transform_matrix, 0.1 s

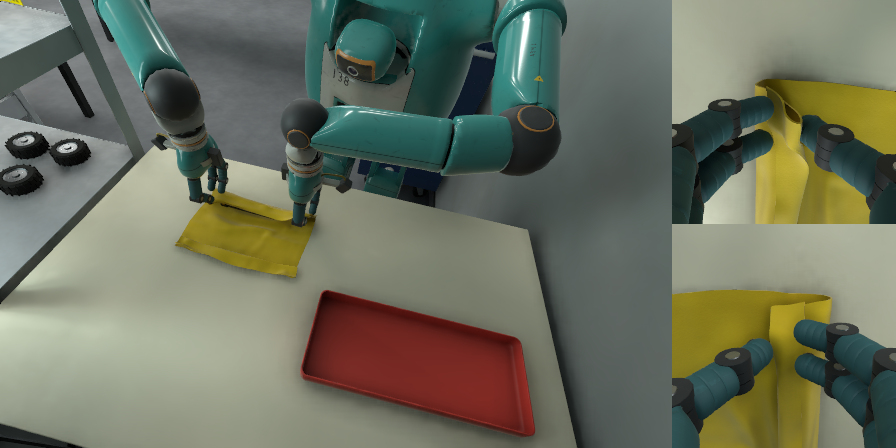R 427 -196 48, -14 -2 -99, -97 -18 14, 12, tips 0 -15 146, 12 14 147, -12 14 147. L 383 -1 46, -13 -2 -99, 98 18 -13, 13, tips 0 16 145, 12 -14 146, -12 -14 146. Base. Camera 779 182 552, -61 -18 -77, -40 91 11
right matrix: 0.183 -0.973 -0.138 0.427 -0.983 -0.181 -0.024 -0.196 -0.002 0.140 -0.990 0.048; gripper: 0.012; thumb: 0.000 -0.015 0.146; index: 0.012 0.014 0.147; middle: -0.012 0.014 0.147
left matrix: -0.177 0.976 -0.126 0.383 0.984 0.176 -0.022 -0.001 0.001 -0.128 -0.992 0.046; gripper: 0.013; thumb: 0.000 0.016 0.145; index: 0.012 -0.014 0.146; middle: -0.012 -0.014 0.146
base: 0.000 0.000 0.000

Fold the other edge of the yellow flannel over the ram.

right matrix: 0.182 -0.974 -0.137 0.427 -0.983 -0.181 -0.024 -0.196 -0.002 0.139 -0.990 0.048; gripper: 0.014; thumb: 0.000 -0.016 0.146; index: 0.012 0.016 0.147; middle: -0.012 0.015 0.147
left matrix: -0.178 0.976 -0.125 0.383 0.984 0.176 -0.022 -0.001 0.001 -0.127 -0.992 0.046; gripper: 0.015; thumb: 0.000 0.017 0.145; index: 0.012 -0.016 0.147; middle: -0.012 -0.016 0.146
